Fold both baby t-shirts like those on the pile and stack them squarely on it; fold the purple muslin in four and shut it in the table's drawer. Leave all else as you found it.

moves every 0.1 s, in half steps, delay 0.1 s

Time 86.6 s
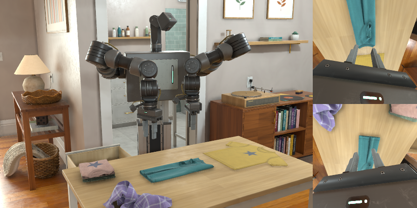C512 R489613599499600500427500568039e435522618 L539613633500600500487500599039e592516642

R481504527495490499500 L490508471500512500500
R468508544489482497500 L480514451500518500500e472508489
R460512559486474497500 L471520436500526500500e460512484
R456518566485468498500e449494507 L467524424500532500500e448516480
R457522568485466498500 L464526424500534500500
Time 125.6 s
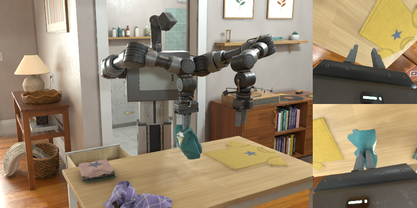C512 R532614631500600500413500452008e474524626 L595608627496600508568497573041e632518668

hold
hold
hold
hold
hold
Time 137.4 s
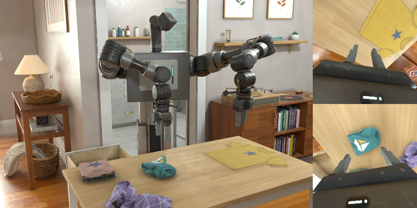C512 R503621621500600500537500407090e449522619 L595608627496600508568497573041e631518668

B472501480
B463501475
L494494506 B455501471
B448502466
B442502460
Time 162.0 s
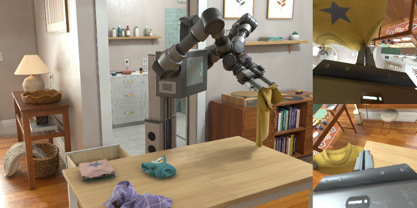C512 R628572666565558452441499419004e565486664 L655572703566558452559500581004e636487768

B451503435
R494496501 L494496501 B446503428
B445504428
B445504427
B447503430
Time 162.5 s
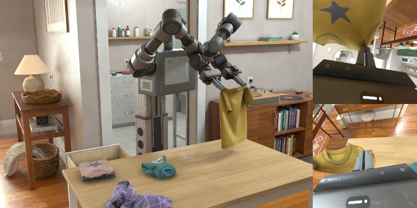C512 R576571662552558437423500437004e518486675 L612571691552557437577499563004e612487759

B452503437
B458502443
R504500500 L504502500 B466502455
L506502499 B476501469
R508502498 L508504498 B487501484
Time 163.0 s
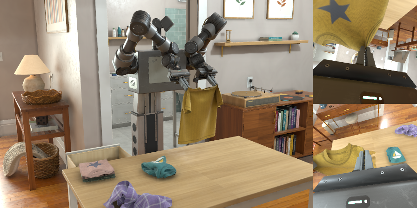C512 R535571670538557427411500454004e478486696 L576571690538557427589499546004e589487756

R511504496 L511504498 B491501496
R511504496 B483501500
B469500501
B459500502
B459500501
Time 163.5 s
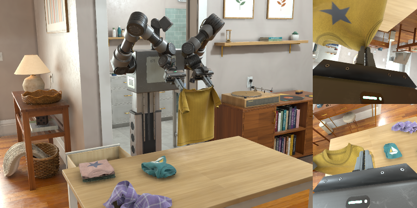C512 R531573676536558427410500456004e471487705 L572573696536558427590500545004e583487763

B467500501
B483500501
L512512481501500502500
R512514477
hold
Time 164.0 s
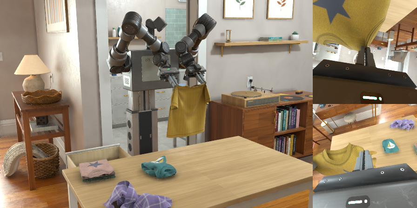C512 R525571689537557427411500455004e465486718 L566571709537557427589500545004e577487775

hold
hold
hold
hold
hold
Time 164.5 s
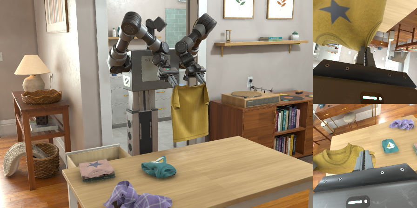C512 R524571689536557427410500456004e465486717 L565571709537557426590500544004e577487775

hold
hold
hold
hold
hold
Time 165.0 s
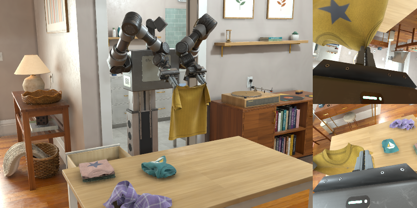C512 R524571689536557427410500456004e465486717 L565571709537557426590500544004e577487775

hold
hold
hold
hold
hold
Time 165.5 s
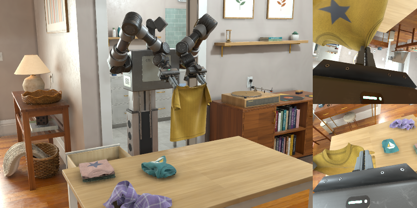C512 R524571689536558427410500456004e465486717 L565571708537557427590500544004e577487775

hold
hold
hold
hold
hold
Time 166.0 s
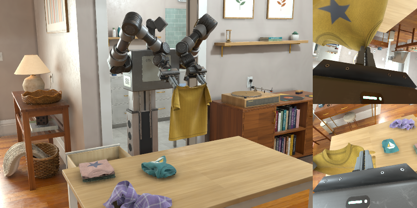C512 R524571688536558427410500456004e465486717 L565571708536557427590500544004e577487775

hold
hold
hold
hold
hold
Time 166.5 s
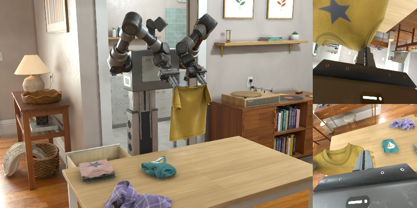C512 R524571688536558427410500456004e465486717 L565571708536557427590500544004e577487775

hold
hold
hold
hold
hold
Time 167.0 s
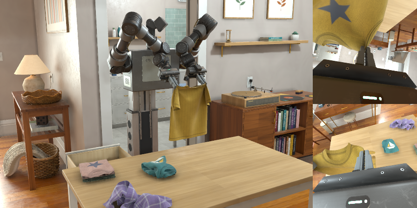C512 R524571688536558427410500456004e465486717 L565571708536557427590500544004e577487775

hold
hold
hold
hold
hold
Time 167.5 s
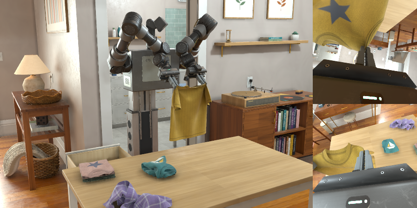C512 R524571688536558427410500456004e465486717 L565571708536557427590500544004e577487775

hold
hold
hold
hold
hold
